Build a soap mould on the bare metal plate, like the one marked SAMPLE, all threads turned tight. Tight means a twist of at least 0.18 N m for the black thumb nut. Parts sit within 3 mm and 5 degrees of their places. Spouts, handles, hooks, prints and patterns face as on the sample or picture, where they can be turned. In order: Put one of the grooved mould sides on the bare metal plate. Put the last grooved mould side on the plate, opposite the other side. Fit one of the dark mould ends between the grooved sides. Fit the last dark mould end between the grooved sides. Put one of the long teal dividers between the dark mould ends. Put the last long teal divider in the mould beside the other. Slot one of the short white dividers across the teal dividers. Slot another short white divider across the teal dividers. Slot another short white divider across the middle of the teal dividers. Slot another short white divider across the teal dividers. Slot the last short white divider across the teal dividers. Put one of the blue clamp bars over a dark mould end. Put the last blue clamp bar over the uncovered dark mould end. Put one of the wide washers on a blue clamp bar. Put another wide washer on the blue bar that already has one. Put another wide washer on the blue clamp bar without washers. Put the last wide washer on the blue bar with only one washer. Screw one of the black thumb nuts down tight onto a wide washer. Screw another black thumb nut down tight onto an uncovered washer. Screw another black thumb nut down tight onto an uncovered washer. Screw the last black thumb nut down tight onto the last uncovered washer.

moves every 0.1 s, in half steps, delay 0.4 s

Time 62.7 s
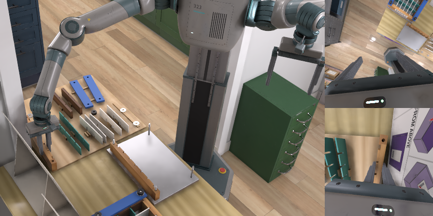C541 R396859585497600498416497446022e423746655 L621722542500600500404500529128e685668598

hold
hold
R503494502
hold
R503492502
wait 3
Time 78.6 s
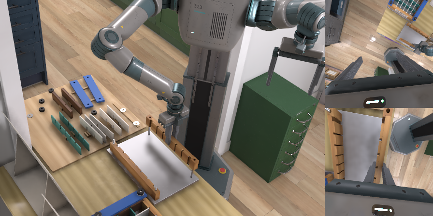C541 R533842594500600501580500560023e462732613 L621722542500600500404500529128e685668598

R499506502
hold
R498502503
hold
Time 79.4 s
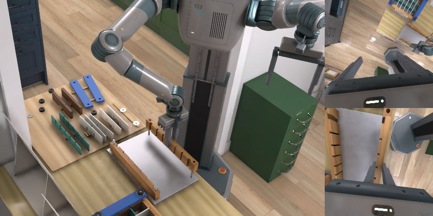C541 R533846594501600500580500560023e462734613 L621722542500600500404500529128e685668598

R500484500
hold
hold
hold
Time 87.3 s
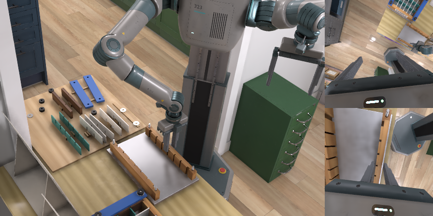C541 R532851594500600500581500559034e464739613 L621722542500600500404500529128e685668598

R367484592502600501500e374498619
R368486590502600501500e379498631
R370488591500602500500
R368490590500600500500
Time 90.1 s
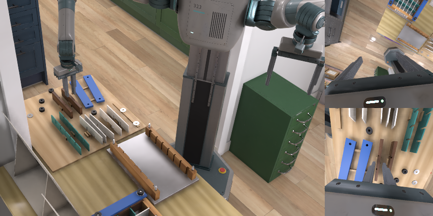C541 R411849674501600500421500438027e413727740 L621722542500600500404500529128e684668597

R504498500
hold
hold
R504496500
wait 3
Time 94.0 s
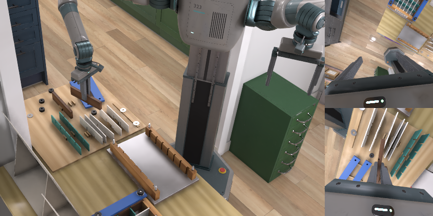C541 R436834649500600501446500416011e408728720 L621722542500600500404500529128e684668597

R635494368500452500500e555514303
R634496369498452499500
R633498371498452499500
R635500372498452499500
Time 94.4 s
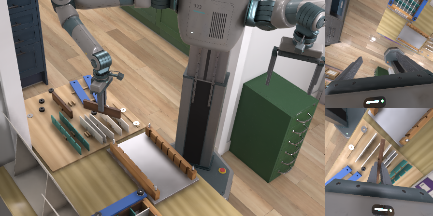C541 R457833629500600500469500405011e409733690 L621722542500600500404500529128e684668598

R635502372498452499500
R636504370498454499500e615514347
R634506369498454499500e626514355
R633508371498454499500e634512367
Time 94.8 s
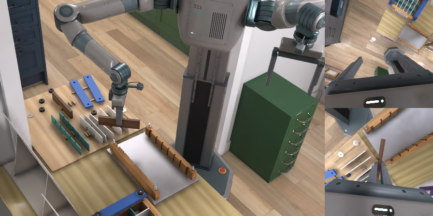C541 R478833607500600501495501400011e418735660 L621722542500600500404500529128e684668598

R632510370498452499500
R633514371498452499500
R630518374497454498500
R618528386494456499500
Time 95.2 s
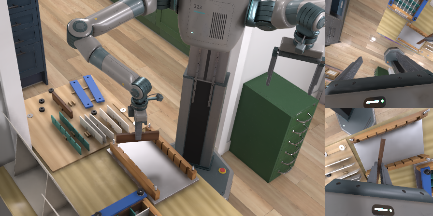C541 R497833589500600501518501402011e436738635 L621722542500600500404500529128e685668598

R599540402494462499500
R565546434496474500500e600536462
R535544463
R511530485500496500500
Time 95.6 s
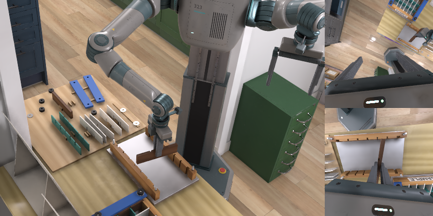C541 R520836565500600502545501411011e458741616 L621722542500600500404500529128e685668598

hold
R499504502500500500500
R498500503
hold
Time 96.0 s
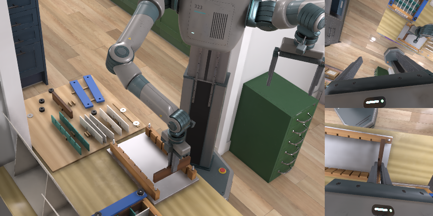C541 R534842553500600500559500420011e476746609 L622722542500600500404500529128e685668598

hold
hold
hold
R495498504
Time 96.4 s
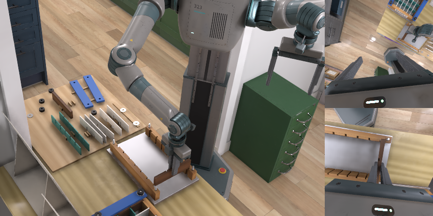C541 R534845552500600500560500420011e478748609 L621722542500600500404500529128e685668598

R493498505
hold
hold
hold
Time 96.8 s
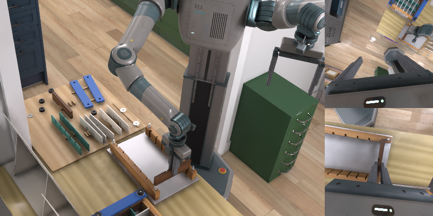C541 R534845552500600500560500420011e478748609 L621722542500600500404500529128e685668598

hold
R501498503498500499500
R501500503497500498500
R501504503498500499500
R498506503500500500500
R498506503
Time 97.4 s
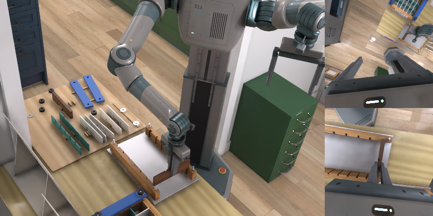C541 R534845552500600500560500420011e477748609 L621722542500600500404500529128e685668598

R498506503
R499506502
R499506502
hold
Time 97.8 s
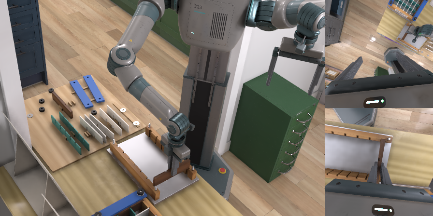C541 R534846552501600500560499420011e477748609 L621722542500600500404500529128e685668598

hold
hold
hold
R500510504
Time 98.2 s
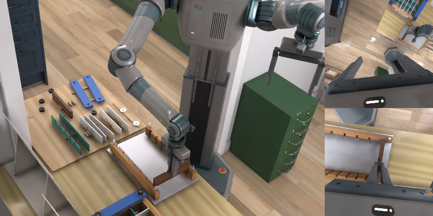C541 R534847552500600500560500420011e477749609 L621722542500600500404500529128e685668598

R500522504
R498534503
R498540503
R498540503
R501536503
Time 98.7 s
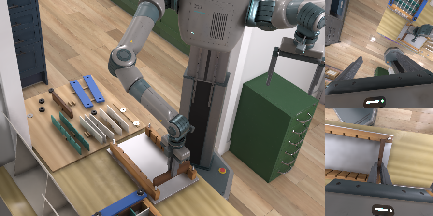C541 R534848552500600500560500420011e478749609 L621722542500600500404500529128e685668598

R501530503
R499522502
hold
hold
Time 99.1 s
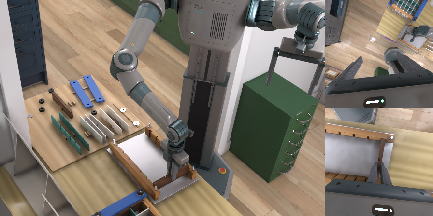C541 R534854552500600500560500420011e479754610 L621722542500600500404500529128e685668598

R498500503
hold
hold
hold
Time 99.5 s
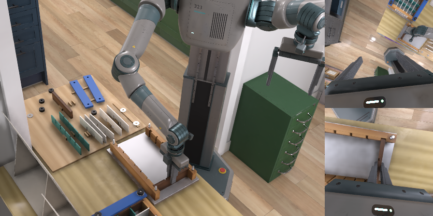C541 R534858552500600500560500420011e481756610 L621722542500600500404500529128e685668598

hold
R501500503
hold
hold
R501500503500500500513
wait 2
R498498503
R498488503
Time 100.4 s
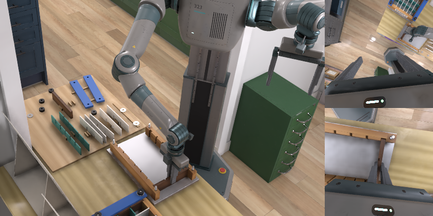C541 R534858552500600500560500420011e481757610 L621722542500600500404500529128e685668598

R498470503e497480494
R492442507e481460494
R481412517500502500500
R454406540500510500503
R420422572500522500500
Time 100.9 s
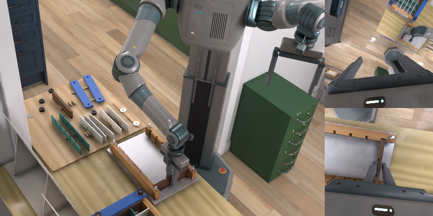C541 R534858552500600500560500420024e481757610 L621722542500600500404500529128e685668598

R389448598500534500500
R371468613501542498500e357470577
R365478619501546498500
R364484621503548499500
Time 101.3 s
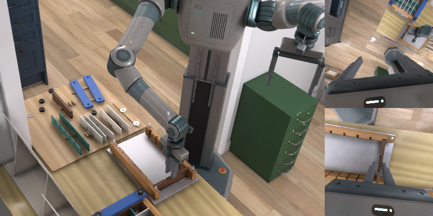C541 R532848554500600500559500419027e475749610 L621722542500600500404500529128e685668598

R363488622503548499500
R364488621502546501500
R364490621502546501500e388484627
R364492621502546501500e396478634
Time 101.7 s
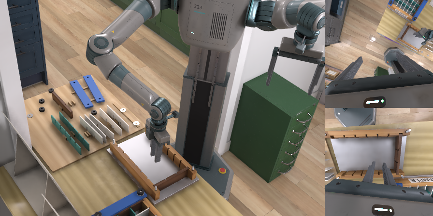C541 R513841569500600499542499409027e452743621 L621722542500600500404500529128e685668598

R364494621503546499500
R364496621503546499500
R364498621502546501500
R364498621502546501500
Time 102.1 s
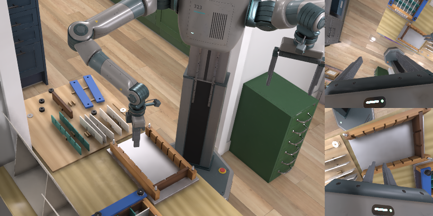C541 R492839588500600499517499401027e432741640 L621722542500600500404500529128e685668598

R365500619502546501500
R365502619500546500500e458474658
R365506619500546500500
R365508619500546500500
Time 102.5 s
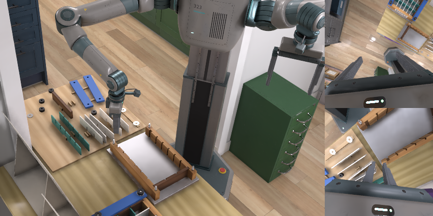C541 R470838606500600500492500400027e417737664 L621722542500600500404500529128e685668598

R367510620502546501500
R367510620502546501500
R368510618502546501500
R366512617500546500500
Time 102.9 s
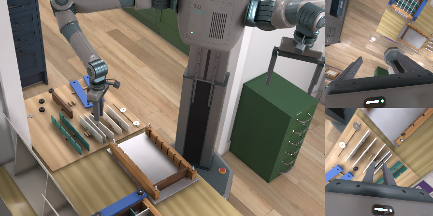C541 R451839623500600500470500405027e409734691 L621722542500600500404500529128e685668598

R369516616500546500500
R374522612499544502500
R393528595501538503500
R425536568501524503500
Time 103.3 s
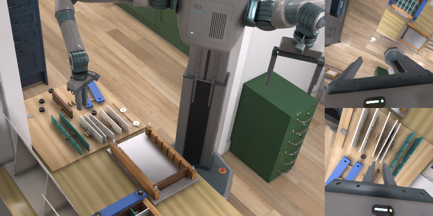C541 R427841644501600500444500417027e408731715 L621722542500600500404500529128e684668598

R456534541502514501500
hold
R493510508
R501500503499500502500
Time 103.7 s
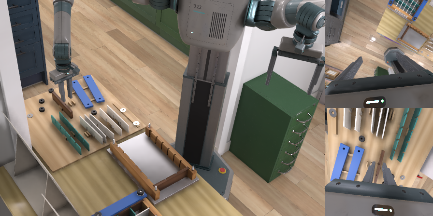C541 R407844661501600500426500433027e410727731 L621722542500600500404500529128e684668598

hold
hold
R504512500
R504526500
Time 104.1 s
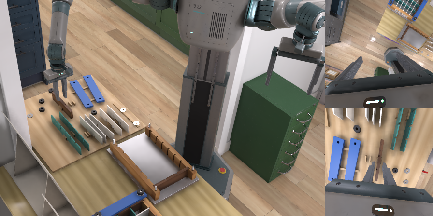C541 R401849666501600500422501438027e410728732 L621722542500600500404500529128e684668598

R503542499
R503548499
R502544501
R503536502
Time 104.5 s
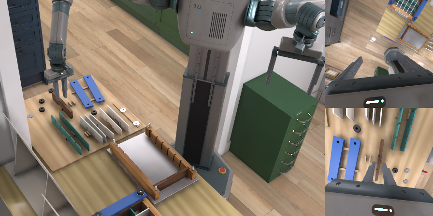C541 R401849666500600500422500438027e410728732 L621722542500600500404500529128e684668598

R503522502
hold
hold
hold
